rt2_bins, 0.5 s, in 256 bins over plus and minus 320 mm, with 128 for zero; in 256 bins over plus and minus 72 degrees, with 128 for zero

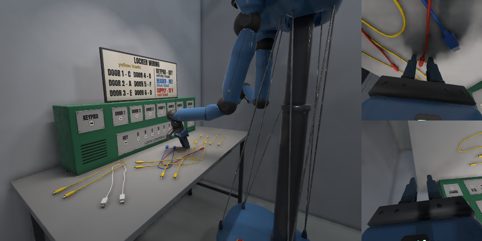R 351 -449 989, 46 7 -88, -15 99 0, 28. L 437 182 817, -15 -37 -92, 93 -37 0, 28. Base. Camera -132 1027 1157, 57 -80 -17, -81 -58 -2

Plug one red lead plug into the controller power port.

0 128 128 128 128 128 128 178 128 128 128 128 128 128 254 128 128 128
